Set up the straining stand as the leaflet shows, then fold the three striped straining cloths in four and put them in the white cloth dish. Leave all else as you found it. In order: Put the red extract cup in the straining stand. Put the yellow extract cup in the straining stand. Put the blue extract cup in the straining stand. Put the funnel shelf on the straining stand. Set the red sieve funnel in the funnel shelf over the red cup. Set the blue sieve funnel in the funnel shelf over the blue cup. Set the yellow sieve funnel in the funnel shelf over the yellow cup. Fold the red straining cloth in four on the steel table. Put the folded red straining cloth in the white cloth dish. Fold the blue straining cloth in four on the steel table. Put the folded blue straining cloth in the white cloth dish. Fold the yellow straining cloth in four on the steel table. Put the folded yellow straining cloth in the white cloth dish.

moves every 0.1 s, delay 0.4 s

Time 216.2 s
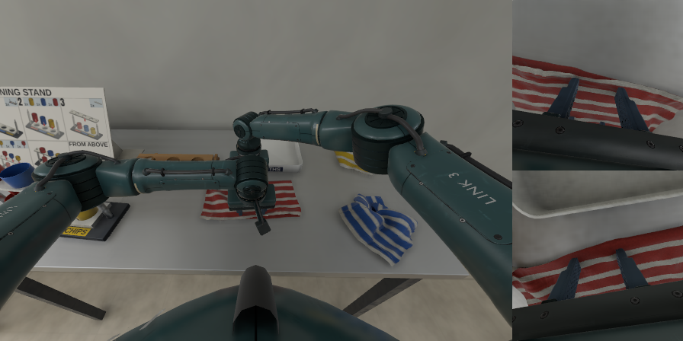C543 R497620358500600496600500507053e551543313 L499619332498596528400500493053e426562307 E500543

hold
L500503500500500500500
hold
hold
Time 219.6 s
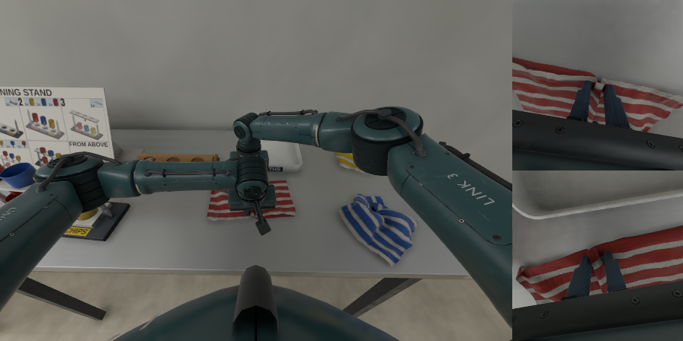C543 R497620359500600497600500507020e551544313 L499620333498596528400500493020e426562308 E500543

hold
hold
R501503500500500500495 L499503500499500500496
hold
hold
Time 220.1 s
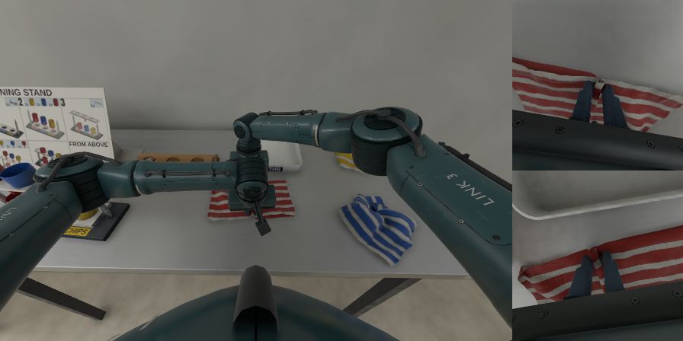C543 R497620359500600497600500507017e551544313 L499620333498596528400500493016e426562308 E500543

hold
R501503500499500500494 L499503500500500500494
R501503500499500500494 L499503500500500500494
L500503500
hold
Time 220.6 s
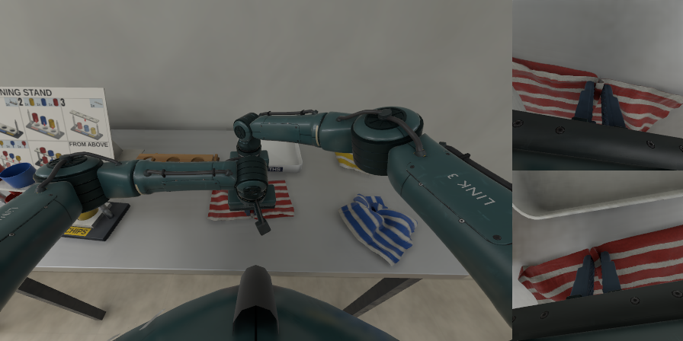C543 R497620359500600497600500507012e551544313 L499620333498596528400500493012e426562307 E500543

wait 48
R501500500 L500501500
R501498500 L500498500
R501494500 L500494500
R501489500 L501489500
R501485500 L501486500
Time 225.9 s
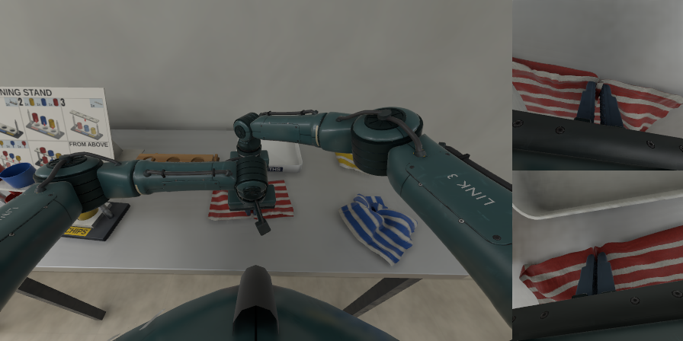C543 R497620359500600497600501507003e551544313 L499620333498596528400500493009e426562307 E500543

R501484500 L501484500
R501481500 L501481500e501487503
R501479500 L502479499
R501478500 L502478499
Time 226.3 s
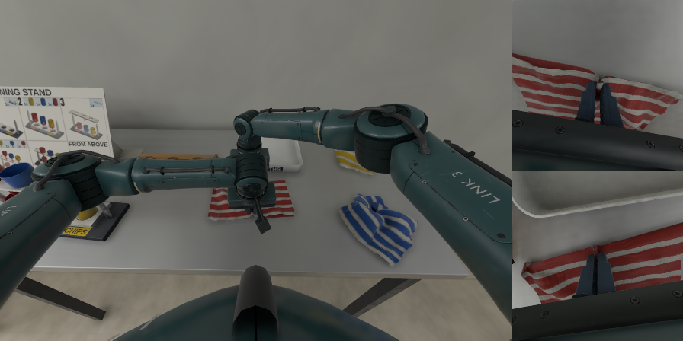C543 R497617359500600496600500507003e552542313 L499617333498596528400500493009e426561308 E500543

R502478501 L501478500
R501477501e501485499 L501477500
R501477500 L501477500
R501478500 L502477500
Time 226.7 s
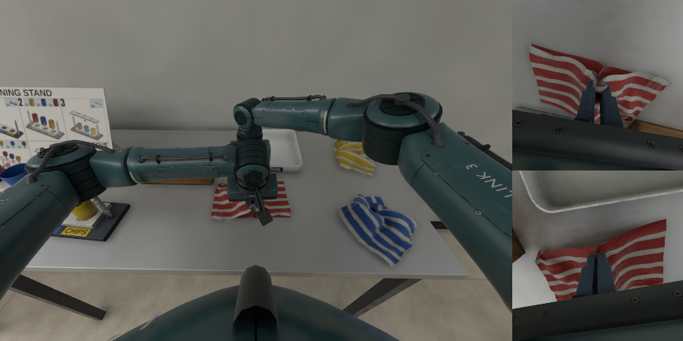C543 R498609358500600496600500507003e554538313 L500609333498596528400500493009e426557309 E500543

R502478500 L501478500
R502478500 L501479500
R501480500 L501480499
R501482501 L501482500
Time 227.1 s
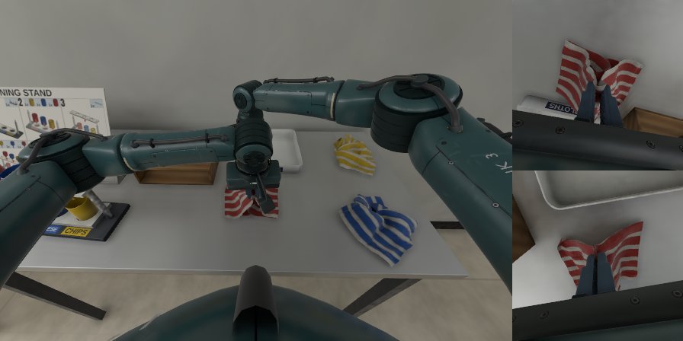C543 R498599358500600496600500507003e555532312 L500599333498596528400500493009e427552310 E500543

R501484501 L501484500
R501486500 L502486500
R501487500e499490498 L501487499
R501490500 L501489500
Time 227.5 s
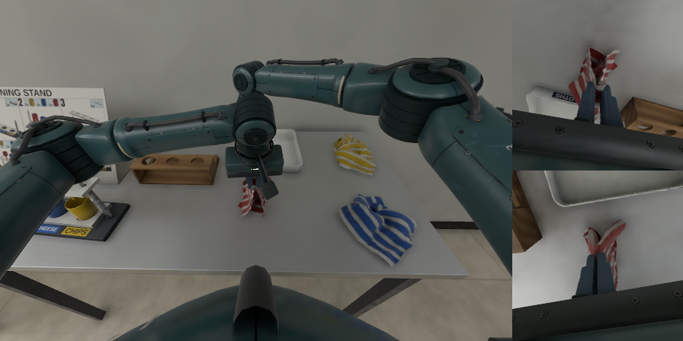C543 R499589358500600496600500507003e556527312 L501590333498596528400500493009e428547311 E500543

R500492500 L500492500e501491501
R500494501 L500494500e500490500
R500495501 L500495500e501492500
R500497500 Le501493500
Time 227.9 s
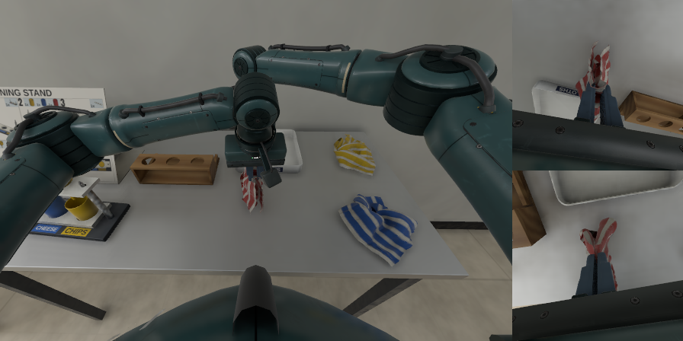C543 R500583358500600496600500507003e556524311 L501583332498596528400500493009e429544311 E500543

hold
hold
hold
hold
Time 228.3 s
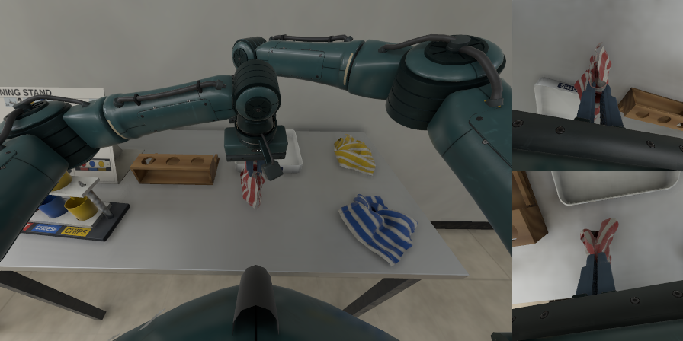C543 R500580359500600496600500507003e556522311 L501580333498596528400500493009e429541311 E500543

hold
hold
hold
R501500501501501500500 L500499500500501500500
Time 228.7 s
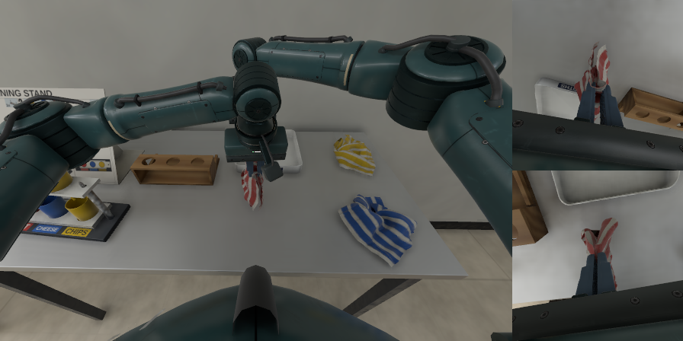C543 R500580358500600496600500507003e556522311 L501580333498596528400500493009e429541311 E500543

R502499502501503500500 L500498501500503500500
R503498502501504500500 L499498502501504500500
R504498503502505500500 L499498503502505500500
R505497504502506500500 L499497503502507501500
R506496505502508500500 L499496504502508501500
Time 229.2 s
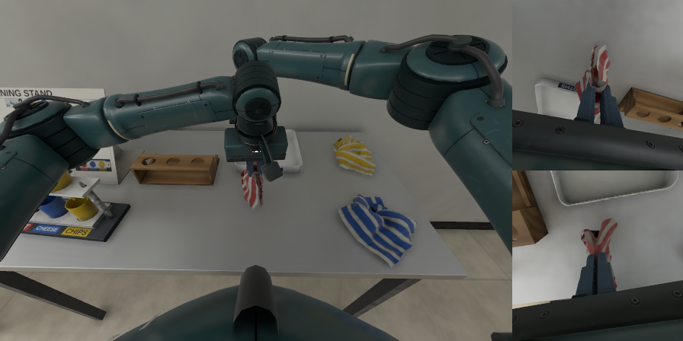C543 R500580359500600497600500505003e556522311 L501580333498596528400500494009e429541311 E500543

R507496505503510500500 L498496506503509500500
R508496506504511501500 L498496507504510500500
R509496506504512501500 L498495508504512501500
R511496507504513502500 L499495509504513502500
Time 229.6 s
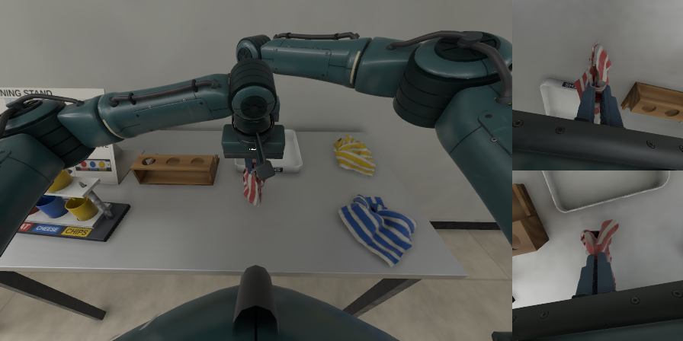C543 R502579360500600499600500497003e558521311 L501579334500595530400499503009e427540311 E500543

R511496508505513502500 L498495510505514502500
R510495508505514502500 L498496511505514503500
R510495508505514503500e511492496 L498496512505514503500e493494498
R510497508506513503500 L498496513506513503500
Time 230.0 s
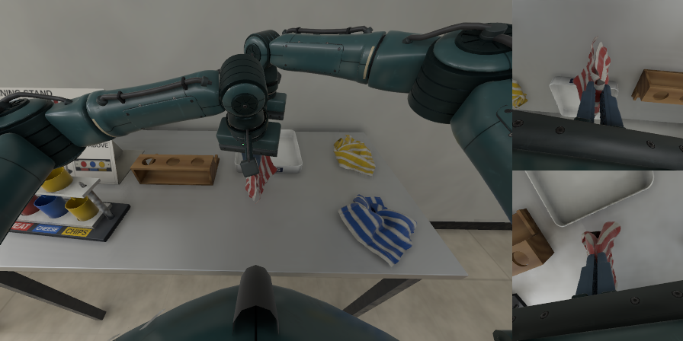C543 R506577363499600505598502479003e562520310 L500577337505594535402498520009e424539310 E500543

R510497508506513503500 L498497513506513504500
R510497508506514504500 L498497514506513504500
R509498508506513505500 L498498515506513504500
R509499508506513505500 L498499515506513505500
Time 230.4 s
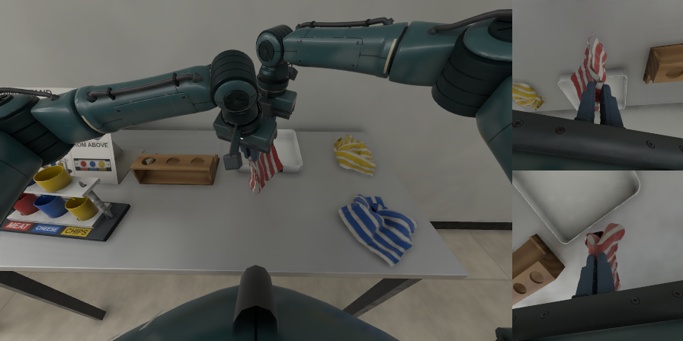C543 R510575366496599513591509460003e567517309 L499575343509591541409491540009e421537309 E500543

R509500508506513505500 L499500515506512505500
R509500508506512505500 L500499515506512505500
R509500507506512506500e512495495 L499499515506512506500
R508500506507512506500 L499500516507512507500
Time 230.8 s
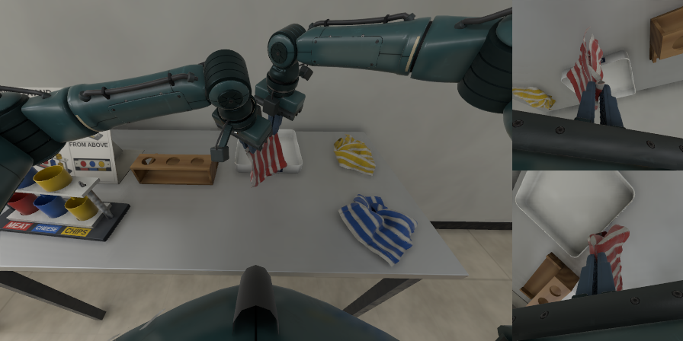C543 R514574370494597524580519443003e573515307 L498574349512587547420481557009e419537308 E500543

R508500506507512506500 L500500516507512507500
R508501506506512507500 L500500516506512507500
R508501506506512507500 L501500516506512507500
R507500507506511507500 L501500517506511507500
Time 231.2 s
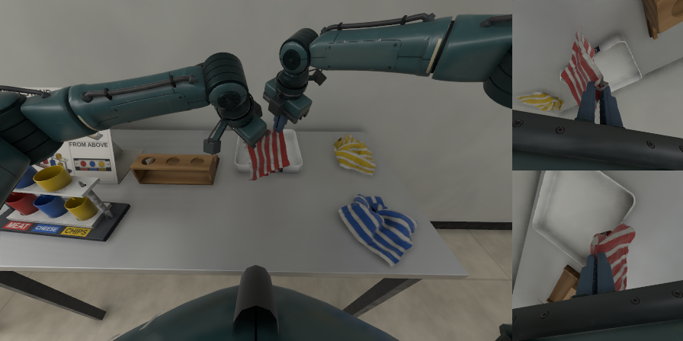C543 R518574373491594534566531431003e579514306 L498574356514584552434469568008e418536308 E500543

R506500507507511508500 L501500517507511507500
R507501507507511508500 L501501518507511508500
R506501507507510508500e507498496 L501501519507510508495
R505500509507510508500e506498496 L502500520508510508500e505496501
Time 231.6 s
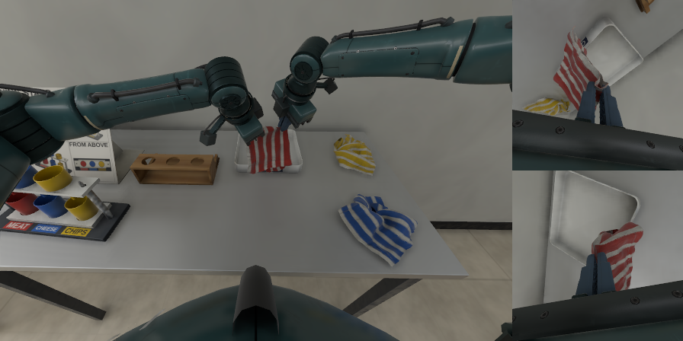C543 R521574376488589545548545425003e584513303 L498574363515580557452455575008e419536308 E500543

R505500510508509508500e506501498 L502501521508509508500e506496502
R505501511509509509500e506503499 L502500522509509509500
R505502514509509509500 L502501524510508509500
R504502517510508508500 L502501527511507508500
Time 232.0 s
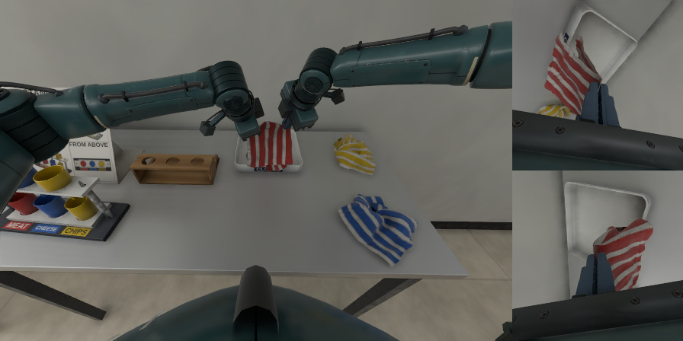C543 R524574379486581556530558424003e588512302 L499574372516576563470443576002e420535309 E500543

R503502522512506506500 L501502530512506506500
R501503527513504505500 L500502533513504505500
R500504531513503504500 L500504535513502504500
R500505533513502503500 L499506536513501502500
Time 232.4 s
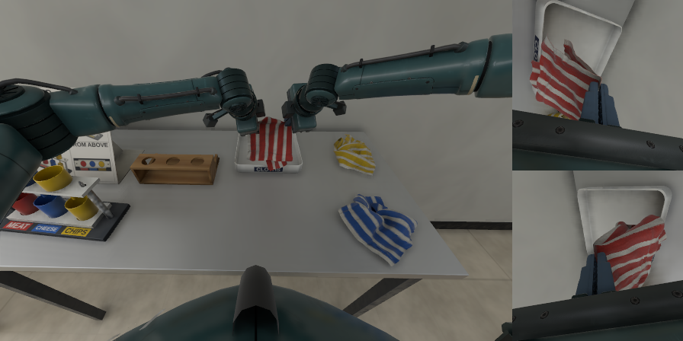C543 R526574385484571569511570430003e591514301 L500574382515568571489429570002e424535310 E500543

R500506532512501502500e489522510 L499508534512501501500
R500508531511501501500e488522509 L499508532511501501500e514511504
R501508528509500500500 L499509528509500501500
R501509525507500500500 L500509525507499500500
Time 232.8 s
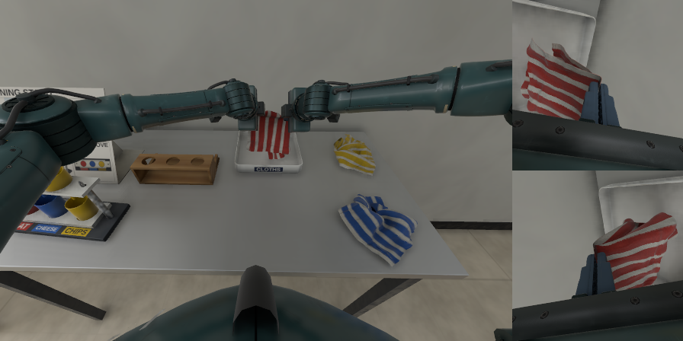C543 R527576397484555582502583444003e590521304 L500576397515555582498417556002e428538311 E500543

R501509522506501500500 L499510522506499499500
R500511518505500500500 L499511518505500499500
R500510515504500500500 L499511515504500500500
R501510513503500500500 L499510512
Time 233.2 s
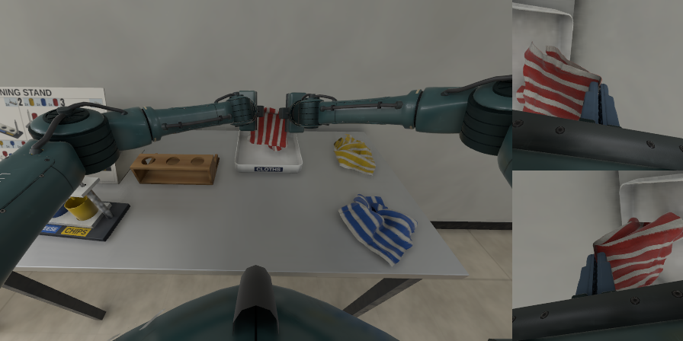C543 R527579410484542589500590457003e585531308 L500579410515542589501410543002e435543312 E500543

R501508510502501500500 L499509509502499500500
R500507507502501500500 L499507508
R501505506 L499506506501500500500
R501505504 L500504504501500500500
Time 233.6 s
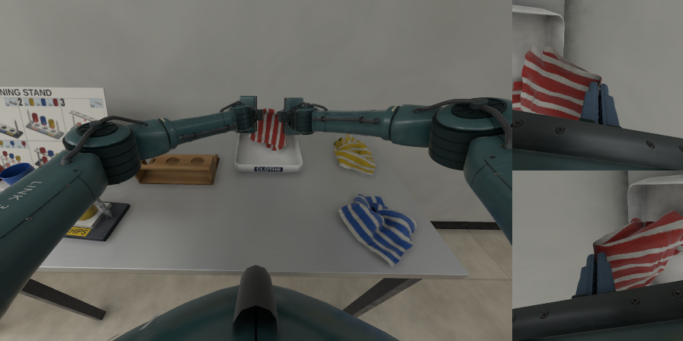C543 R527584418484536592500593463003e579539311 L500584418515536592501407537002e442549312 E500543

R500501502
hold
L499500500
hold
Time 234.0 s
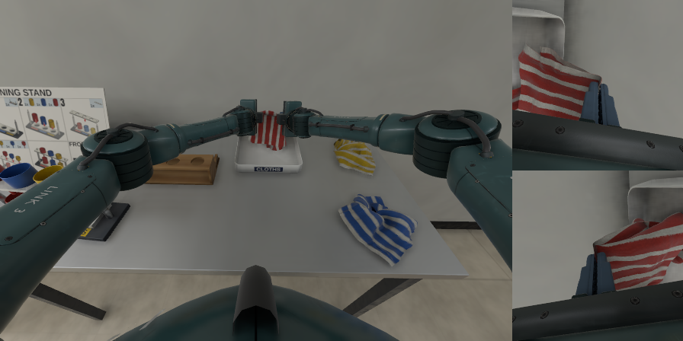C543 R527587421484534593500594465003e576544311 L500587421515534593501406535002e446552312 E500543

hold
hold
R501500500500500500517
hold
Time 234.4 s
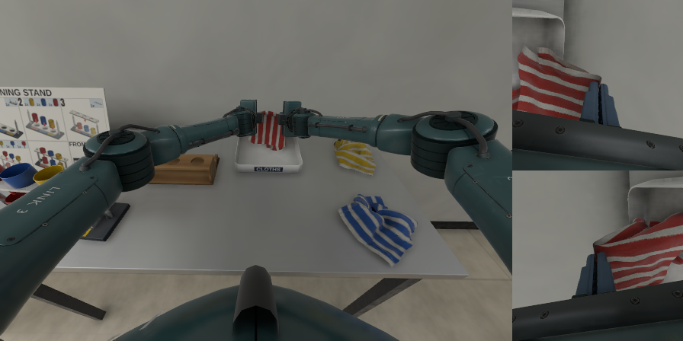C543 R527587421484534593500594465003e575544311 L500587421515534593500406534002e447553312 E500543

hold
R499499500 L501500500
hold
hold
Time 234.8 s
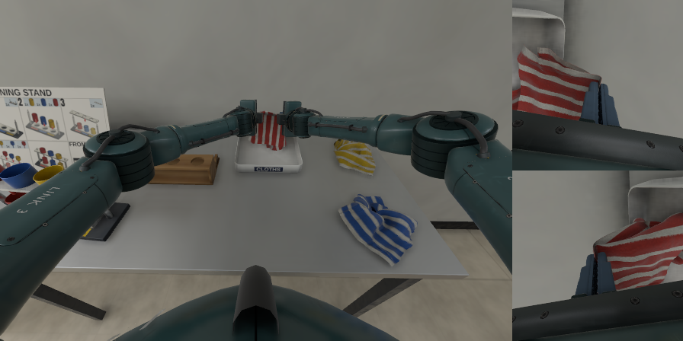C543 R527587421484534593500594465008e575544311 L500587421515534593500406535002e447553312 E500543

hold
R500499500
R500498500500500500503
R501498497 L500498500
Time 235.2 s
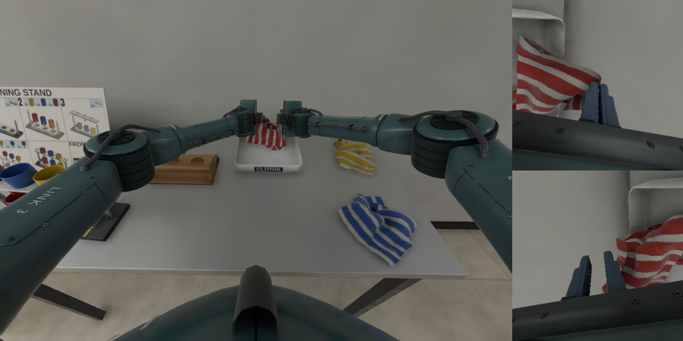C543 R527587421484534593500594465020e575544311 L500587421515534593500406535002e447553312 E500543

R504497491500500500503 L499494499
R507494486 L498490497
R509492481e524490494 L498486496
R510492479499501505500 L498481495498500499500
